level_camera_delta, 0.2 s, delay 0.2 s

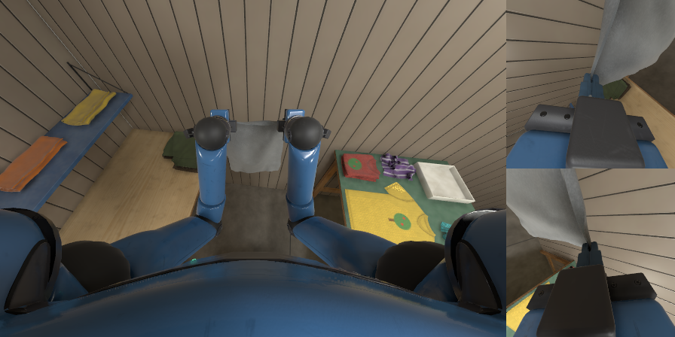R 119 418 454, 0 59 81, 0 -81 59, 4. L -96 419 454, 0 59 81, 0 81 -59, 3. Base. Head 0 58. Camera 968, 0 85 53, 100 0 0

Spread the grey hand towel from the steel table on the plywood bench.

R500500499500500500497 L500500499500500500498 B511499502
